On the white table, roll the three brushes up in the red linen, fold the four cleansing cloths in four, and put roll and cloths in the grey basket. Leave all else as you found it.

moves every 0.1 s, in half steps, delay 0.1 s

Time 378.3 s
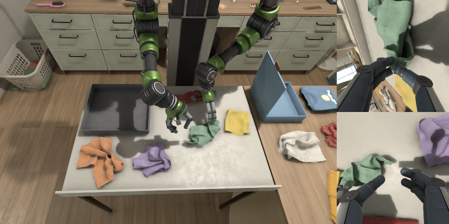C556 R523685349521596480404517480030t500476645i512523647m488523647e484622442 L564696369521564426510574567000t500506646i512496648m488496647e614620449

L509438482494506513500i500515493
L511438480494506513500
L510438477494508513500
L511440476494510511500
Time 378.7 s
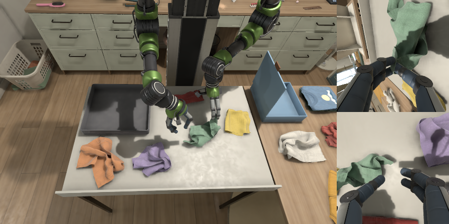C556 R523685349521596480404517480030t500476645i512523647m488523647e484622442 L565685366512564424506576565000t500506646i512496648m488496647e617618456

L510442475494512511500
L511442473493514509500
L511442473493514509500
L512442472493516509500
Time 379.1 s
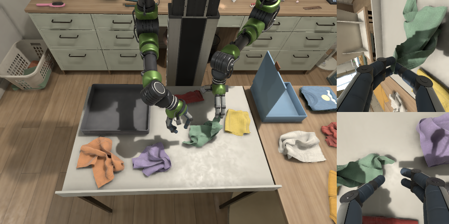C556 R523685349521596480404517480030t500476645i512523647m488523647e484622442 L566677362504562422506578562000t500506646i512496648m488496647e617617460

L512444472494516508500
L512444472494516508500
L510444472494514508500
L510444472495514506500
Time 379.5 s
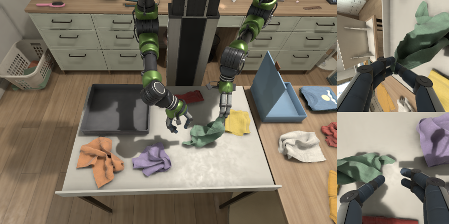C556 R523685349521596480404517480030t500476645i512523647m488523647e484622442 L568667357494559420507580559000t500506646i512496648m488496647e614616465

L508442473493514505500
L508442473495512503500
L507440472495512503500
L507442472496512502500
